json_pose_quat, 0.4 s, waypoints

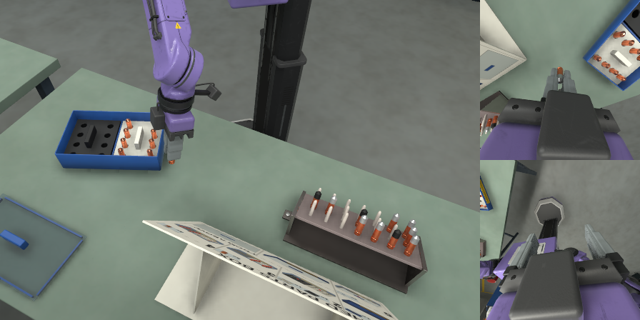R 353 -234 1441, 0 0 -100, 0 -100 0, 94. L 355 544 990, 18 10 -98, 17 -98 -7, 13. Base. Camera 359 1046 1587, -19 -59 -79, -97 26 4
{"right": {"position": [0.353, -0.234, 1.441], "rotation": [0.000, -1.000, 0.000, -0.001], "gripper": 0.094}, "left": {"position": [0.355, 0.544, 0.990], "rotation": [0.045, -0.991, -0.082, -0.093], "gripper": 0.013}, "base": [0.000, 0.000, 0.000]}

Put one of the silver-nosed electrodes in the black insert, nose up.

{"left": {"position": [0.508, 0.442, 0.985], "rotation": [0.003, -0.995, 0.100, -0.014], "gripper": 0.000}}
